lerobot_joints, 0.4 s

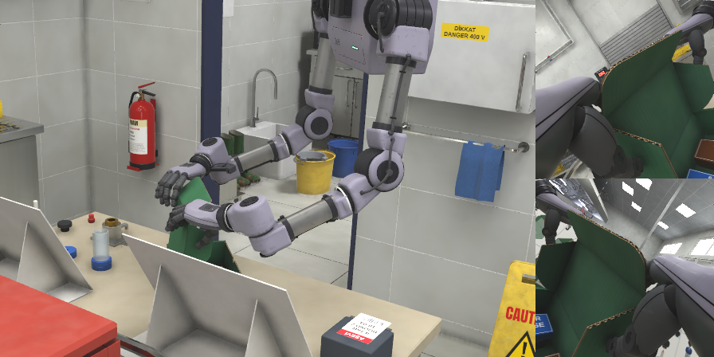R joints 2 -1 68 -97 43 85, 505 -49 197, 36 45 -82, 62 54 57, 59, tips 12 10 124, 24 84 125, 5 84 125, -14 82 122, -35 82 109. L joints 5 10 63 -87 51 83, 511 141 196, 32 -47 -82, -59 58 -56, 56, tips 13 -12 124, 24 -82 125, 5 -83 125, -14 -82 122, -35 -82 110. Torso joints 792. Base. Camera 806 1745 857, -27 -91 -30, -96 28 4
{"right_j1.pos": 1.6, "right_j2.pos": -1.5, "right_j3.pos": 68.5, "right_j4.pos": -97.2, "right_j5.pos": 43.1, "right_j6.pos": 85.3, "right_grip.pos": 62, "right_thumb_x.pos": 12.2, "right_thumb_y.pos": 10.0, "right_thumb_z.pos": 124.0, "right_index_x.pos": 23.9, "right_index_y.pos": 84.1, "right_index_z.pos": 125.3, "right_middle_x.pos": 5.0, "right_middle_y.pos": 84.2, "right_middle_z.pos": 125.1, "right_ring_x.pos": -13.9, "right_ring_y.pos": 82.1, "right_ring_z.pos": 121.8, "right_little_x.pos": -35.5, "right_little_y.pos": 82.2, "right_little_z.pos": 109.4, "left_j1.pos": 5.0, "left_j2.pos": 9.8, "left_j3.pos": 63.3, "left_j4.pos": -86.8, "left_j5.pos": 51.3, "left_j6.pos": 82.7, "left_grip.pos": 59, "left_thumb_x.pos": 12.7, "left_thumb_y.pos": -11.5, "left_thumb_z.pos": 124.1, "left_index_x.pos": 23.7, "left_index_y.pos": -82.0, "left_index_z.pos": 125.5, "left_middle_x.pos": 5.0, "left_middle_y.pos": -83.4, "left_middle_z.pos": 125.0, "left_ring_x.pos": -13.9, "left_ring_y.pos": -82.2, "left_ring_z.pos": 121.7, "left_little_x.pos": -35.5, "left_little_y.pos": -82.3, "left_little_z.pos": 109.5, "t1.pos": 791.6, "forward.pos": 0.0, "left.pos": 0.0, "turn_left.pos": 0.0}

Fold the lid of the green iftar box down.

{"right_j1.pos": -1.8, "right_j2.pos": -2.0, "right_j3.pos": 67.4, "right_j4.pos": -93.4, "right_j5.pos": 43.2, "right_j6.pos": 79.7, "right_grip.pos": 24, "right_thumb_x.pos": 15.0, "right_thumb_y.pos": 31.8, "right_thumb_z.pos": 122.1, "right_index_x.pos": 22.3, "right_index_y.pos": 69.2, "right_index_z.pos": 124.3, "right_middle_x.pos": 5.0, "right_middle_y.pos": 71.9, "right_middle_z.pos": 124.0, "right_ring_x.pos": -13.3, "right_ring_y.pos": 74.5, "right_ring_z.pos": 121.8, "right_little_x.pos": -33.6, "right_little_y.pos": 75.1, "right_little_z.pos": 109.4, "left_j1.pos": 1.3, "left_j2.pos": 9.5, "left_j3.pos": 62.5, "left_j4.pos": -83.0, "left_j5.pos": 51.1, "left_j6.pos": 77.2, "left_grip.pos": 21, "left_thumb_x.pos": 15.6, "left_thumb_y.pos": -33.8, "left_thumb_z.pos": 121.7, "left_index_x.pos": 22.3, "left_index_y.pos": -66.0, "left_index_z.pos": 124.0, "left_middle_x.pos": 5.0, "left_middle_y.pos": -71.7, "left_middle_z.pos": 124.3, "left_ring_x.pos": -13.2, "left_ring_y.pos": -73.4, "left_ring_z.pos": 121.7, "left_little_x.pos": -33.5, "left_little_y.pos": -73.7, "left_little_z.pos": 109.5, "t1.pos": 791.6, "forward.pos": 0.0, "left.pos": 0.0, "turn_left.pos": 0.0}
